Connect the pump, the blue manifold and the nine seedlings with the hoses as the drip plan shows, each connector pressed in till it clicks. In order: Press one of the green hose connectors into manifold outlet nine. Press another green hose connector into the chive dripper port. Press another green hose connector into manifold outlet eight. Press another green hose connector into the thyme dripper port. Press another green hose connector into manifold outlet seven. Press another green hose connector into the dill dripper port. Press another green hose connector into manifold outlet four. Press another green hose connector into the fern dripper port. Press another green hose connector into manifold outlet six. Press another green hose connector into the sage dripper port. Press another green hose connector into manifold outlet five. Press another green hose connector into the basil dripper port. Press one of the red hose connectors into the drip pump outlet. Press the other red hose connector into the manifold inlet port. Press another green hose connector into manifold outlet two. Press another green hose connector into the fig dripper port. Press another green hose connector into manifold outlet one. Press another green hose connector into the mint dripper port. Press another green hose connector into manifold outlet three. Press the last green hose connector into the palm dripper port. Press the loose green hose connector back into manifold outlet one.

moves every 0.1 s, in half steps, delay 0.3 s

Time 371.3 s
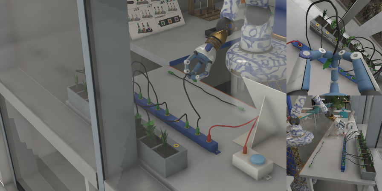C528 R531694640435556448433491573001t500487632i501502632m491506631e600597722

R409518396475504539500
R420548415483502527500
R437580436490502517500
R459608461m510493492
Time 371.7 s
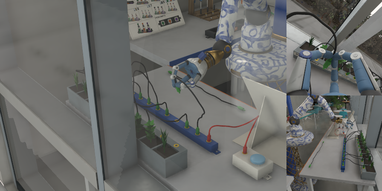C528 R514690617421522443440491579001t500487632i501502633m491506631e589612704

R475624482
R488606497
R495574502
R497538503t500508495i489492490m509494493
